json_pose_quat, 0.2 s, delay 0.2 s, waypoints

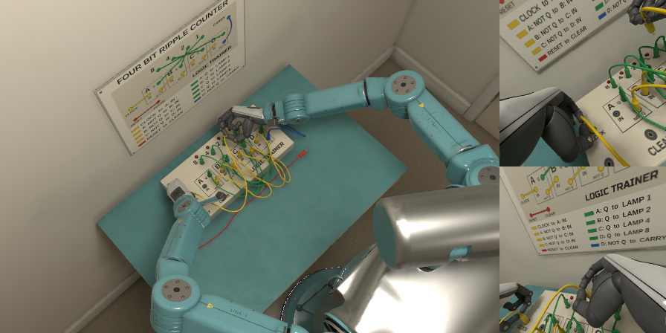R 629 -8 151, 1 82 -58, 100 -1 0, 0, tips 18 38 105, 20 53 107, 6 45 63. L 595 174 70, 3 -17 -99, -100 -1 -2, 0, tips 17 -35 104, 19 -54 105, 6 -43 69. Base. Camera 151 345 1387, 27 -26 -93, -69 -73 0
{"right": {"position": [0.629, -0.008, 0.151], "rotation": [0.324, -0.630, -0.625, -0.327], "gripper": 0.000, "thumb": [0.018, 0.038, 0.105], "index": [0.020, 0.053, 0.107], "middle": [0.006, 0.045, 0.063]}, "left": {"position": [0.595, 0.174, 0.070], "rotation": [0.050, 0.707, -0.702, 0.068], "gripper": 0.000, "thumb": [0.017, -0.035, 0.104], "index": [0.019, -0.054, 0.105], "middle": [0.006, -0.043, 0.069]}, "base": [0.000, 0.000, 0.000]}

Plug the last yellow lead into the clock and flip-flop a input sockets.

{"right": {"position": [0.607, 0.061, 0.162], "rotation": [0.346, -0.588, -0.649, -0.337], "thumb": [0.018, 0.042, 0.103], "index": [0.020, 0.049, 0.104]}, "left": {"position": [0.594, 0.204, 0.112], "rotation": [0.091, 0.687, -0.715, 0.092], "gripper": 0.003, "thumb": [0.017, -0.034, 0.105], "index": [0.018, -0.060, 0.108], "middle": [0.006, -0.043, 0.073]}}
